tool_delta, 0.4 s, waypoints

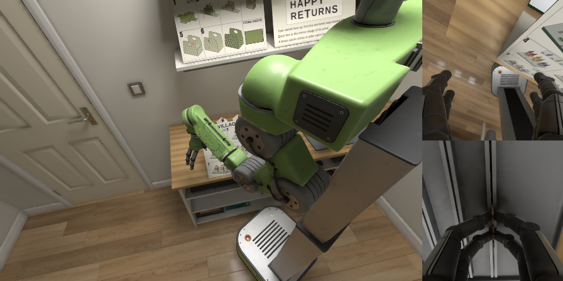R 685 896 890, 0 100 0, 17 0 -99, 0, tips 19 -7 146, 18 8 147, -18 8 146, -18 -7 146. L -112 713 567, 0 100 0, 80 0 60, 126, tips 18 74 147, 18 -74 147, -18 -74 147, -18 74 147. Base. Camera 932, -7 73 68, 100 10 0

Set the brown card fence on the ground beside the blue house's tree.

R499500486500500500501t500513493i500482490m500481490r500519490 L500500500500500500500 B500500500
